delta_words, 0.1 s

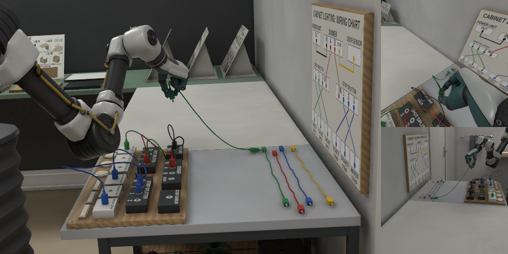R -71 309 1588, -12 92 38, 91 -6 42, 2, tips 15 35 124, 16 58 126, 7 44 65, -10 42 58, -22 41 53. Base. Camera 1363, -1 25 97, 100 6 0

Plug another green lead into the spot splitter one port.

R left 44 down 23 away 47 tipaway 7 ccw 1 tipleft 5 close 2t501508498i501491497m500500500r500500500l500500500 B500500500
